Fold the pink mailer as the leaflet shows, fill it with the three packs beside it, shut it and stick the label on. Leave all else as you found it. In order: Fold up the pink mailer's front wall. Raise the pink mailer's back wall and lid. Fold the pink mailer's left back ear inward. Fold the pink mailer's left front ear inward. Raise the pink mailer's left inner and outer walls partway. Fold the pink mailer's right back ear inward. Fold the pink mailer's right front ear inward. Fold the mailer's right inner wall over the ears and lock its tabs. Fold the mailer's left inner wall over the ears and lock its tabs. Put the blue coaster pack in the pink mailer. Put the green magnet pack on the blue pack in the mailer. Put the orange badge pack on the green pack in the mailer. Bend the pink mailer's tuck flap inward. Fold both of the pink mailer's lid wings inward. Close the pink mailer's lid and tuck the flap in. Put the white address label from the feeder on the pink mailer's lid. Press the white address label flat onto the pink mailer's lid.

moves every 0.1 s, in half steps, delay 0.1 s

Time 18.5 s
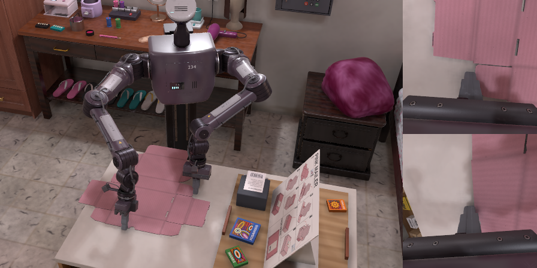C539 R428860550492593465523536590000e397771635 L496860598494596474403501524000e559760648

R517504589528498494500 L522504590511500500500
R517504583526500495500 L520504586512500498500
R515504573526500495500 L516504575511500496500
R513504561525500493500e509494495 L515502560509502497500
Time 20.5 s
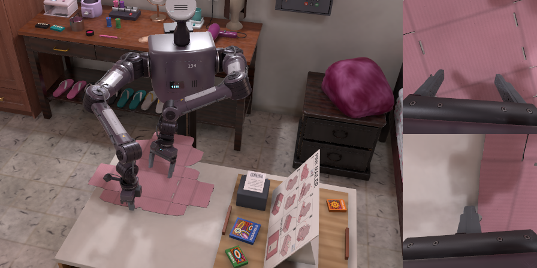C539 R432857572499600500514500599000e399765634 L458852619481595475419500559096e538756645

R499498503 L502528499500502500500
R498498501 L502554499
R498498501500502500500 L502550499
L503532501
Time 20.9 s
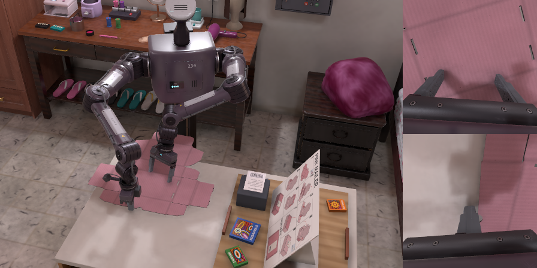C539 R432857572500600500514500599000e399765634 L458859619482595476420500560096e537760645

L501502502
R501498504500498500500
hold
hold
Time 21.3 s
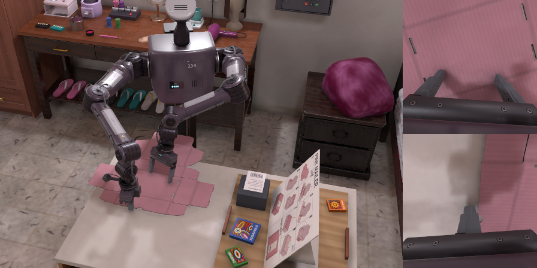C539 R432857572500600500514500599000e398765634 L458859619482595476420500560096e537760645

hold
L500504500
L501508497
R503498503498502501500 L502514499
L502516499
L502520499500500500500
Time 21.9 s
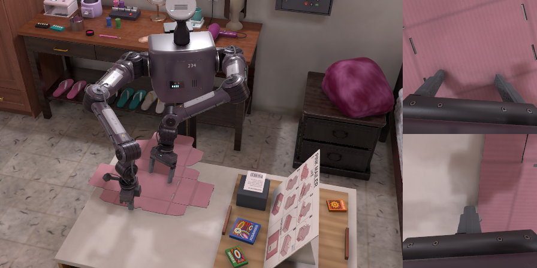C539 R432857572500600500515501599000e398765634 L458859619482595475420500560096e536760645

L502524499
hold
hold
hold
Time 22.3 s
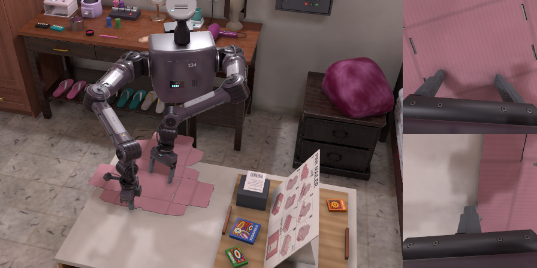C539 R432857572499600499515501599000e399765634 L458859619482595475420500560096e536761645

R500500500
R499500498
hold
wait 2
R501510502
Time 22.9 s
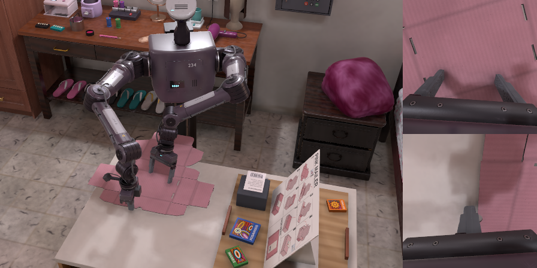C539 R432857572499600499515501599000e399765634 L458859619482595475420500560096e536761645

R502520506
R502518506
R503510508
R502506512
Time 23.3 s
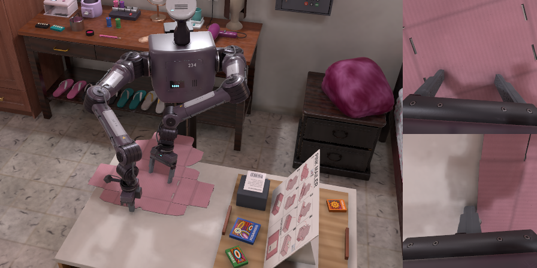C539 R432860573499600499515501599000e399767634 L458859619482595475420500560096e536761645

R503502516501500496500
R503496514498500484500
R503492514499500468500
R503490516502504453500
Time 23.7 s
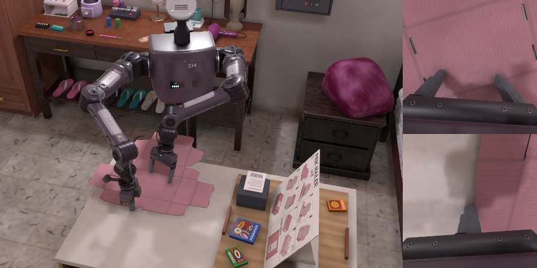C539 R433860574508600497516502599000e393767636 L458859619482595475420500560096e536761645

R506490517507508442500
R507490519524514447500
R507490521540516458500
R509488520547510472500 L501524497
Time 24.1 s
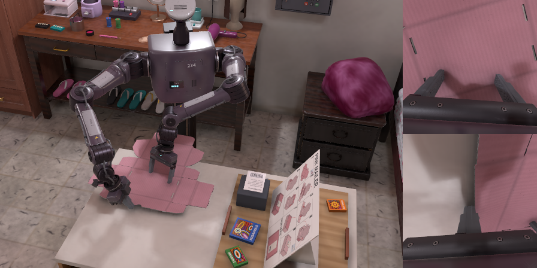C539 R432858575545589503524485596000e382772643 L458859619482595476420500560096e537761645

R509482520543502485500e599490445
R511474519525500493500e558480471
R511470524509498497500e504478499
R511472532e474478509
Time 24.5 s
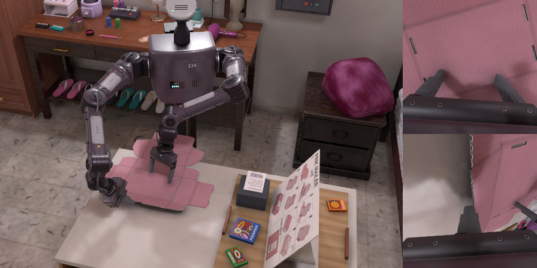C539 R433853577554582521525461589000e394771636 L458859619482595476420500560096e536760645

R514476540
R519482548
R519488553 L501524497
R517492553494498502500
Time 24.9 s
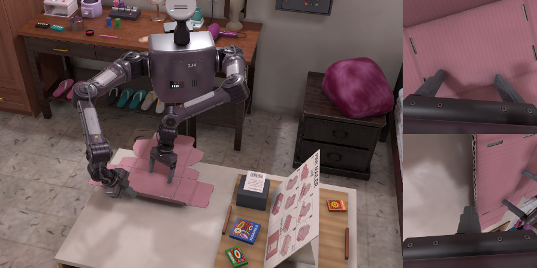C539 R436848585554581521524461589000e385767641 L458859619482595475420500560096e536761645

R516498556485500505500
R514510557482500504500
R512518551484498503500
R510528541489500504500
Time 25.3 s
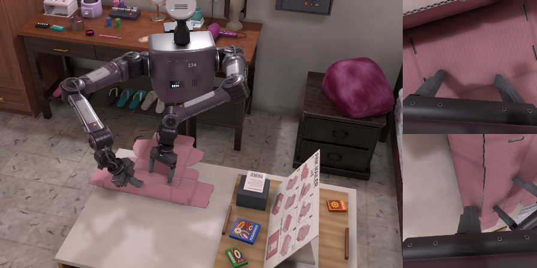C539 R439848596552585512525472593000e372769652 L458859619481595475420500560096e536761645

R508530533492500503500
R505524520
R501514508
R492490477506498500500
